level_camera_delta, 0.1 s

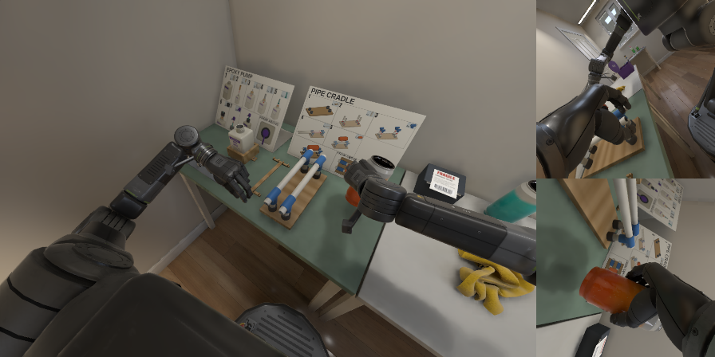R 295 447 376, 71 60 38, -51 6 86, 69, tips 17 4 124, 21 89 125, 4 88 125, -12 87 122, -27 88 109. L -90 454 336, 43 87 -25, -69 50 52, 32, tips 15 -23 124, 24 -71 125, 6 -71 126, -10 -40 66, -21 -39 59. Base. Head 26 46. Camera 594, -1 75 66, 100 2 0

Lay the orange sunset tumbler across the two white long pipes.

R476483509488496515485t498534495i500481499m500490499r500496500l500499500 L500500500500500500500t500500500i500500500m500501500l500500500 E500500
